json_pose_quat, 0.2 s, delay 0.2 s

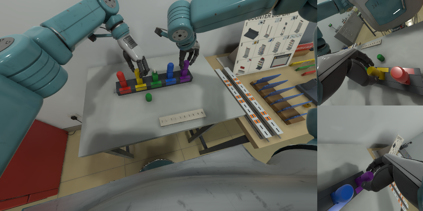R 553 -240 94, 0 -1 -100, 45 -89 1, 34, tips 15 22 125, 24 71 125, 6 71 125. L 553 -16 96, 1 0 -100, 76 65 1, 33, tips 15 -23 124, 24 -71 125, 6 -71 125. Base. Camera 185 -16 423, 48 -12 -87, -25 -97 0
{"right": {"position": [0.553, -0.240, 0.094], "rotation": [0.005, 0.973, 0.230, 0.000], "gripper": 0.034, "thumb": [0.015, 0.022, 0.125], "index": [0.024, 0.071, 0.125], "middle": [0.006, 0.071, 0.125]}, "left": {"position": [0.553, -0.016, 0.096], "rotation": [0.002, 0.419, 0.908, 0.002], "gripper": 0.033, "thumb": [0.015, -0.023, 0.124], "index": [0.024, -0.071, 0.125], "middle": [0.006, -0.071, 0.125]}, "base": [0.000, 0.000, 0.000]}

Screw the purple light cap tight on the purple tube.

{"right": {"position": [0.551, -0.240, 0.094], "rotation": [-0.001, 0.798, 0.602, 0.001], "index": [0.024, 0.070, 0.125]}, "left": {"position": [0.553, -0.015, 0.095], "rotation": [0.001, 0.305, 0.952, 0.007], "thumb": [0.015, -0.022, 0.124]}}
